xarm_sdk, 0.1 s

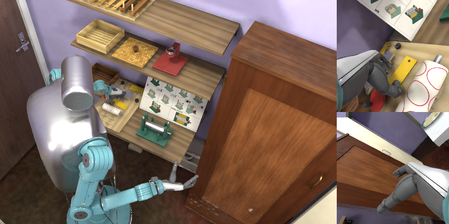R 395 -348 312, 87 48 14, 50 -81 -31, 96, tips 15 -12 123, 21 106 124, 4 106 125. L 355 413 33, 1 1 -100, -97 -23 -1, 27, tips 15 -18 109, 16 -76 110, 6 -43 72. Base. Camera -79 -838 1534, 36 53 -77, 87 -48 8
right.set_servo_cartesian([395.4, -348.1, 312.5, -66.6, -70.0, -83.0])
right.set_gripper_position(850)
right.move_thumb(15.0, -12.0, 123.1)
right.move_index(21.2, 105.6, 124.3)
right.move_middle(4.0, 106.3, 125.3)
left.set_servo_cartesian([354.8, 412.6, 33.1, -179.5, 0.3, -76.9])
left.set_gripper_position(237)
left.move_thumb(15.5, -17.8, 108.9)
left.move_index(15.9, -75.8, 109.7)
left.move_middle(6.0, -43.3, 72.5)
base.move(0.0, 0.0, 0.0)

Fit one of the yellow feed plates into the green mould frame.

left.set_servo_cartesian([354.7, 412.6, 24.1, -179.7, 0.2, -76.8])
left.set_gripper_position(288)
left.move_thumb(15.6, -13.8, 108.5)
left.move_index(15.6, -79.6, 109.1)
left.move_middle(6.0, -43.3, 74.8)
base.move(-0.1, 0.1, 0.0)
